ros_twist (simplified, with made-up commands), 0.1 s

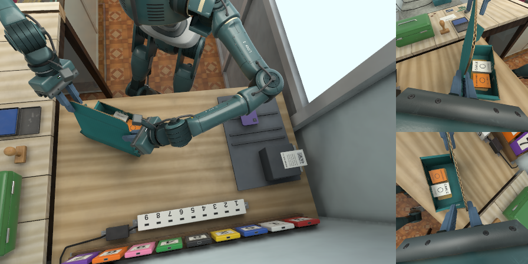R 511 -14 213, 26 30 -92, 96 6 29, 26. L 518 160 156, 22 -76 -61, -96 -6 -27, 6. Base. Camera 634 396 836, -32 -6 -95, -42 90 9

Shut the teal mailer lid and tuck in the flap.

right_twist: {linear: {x: -0.110, y: -0.096, z: 0.014}, angular: {x: -0.05, y: -0.12, z: -0.05}}
right_gripper: {position: 0.000}
left_twist: {linear: {x: 0.000, y: 0.000, z: 0.000}, angular: {x: 0.00, y: 0.00, z: 0.00}}
left_gripper: {position: 0.000}
cmd_vel: {linear: {x: 0.000, y: 0.000}, angular: {z: 0.00}}
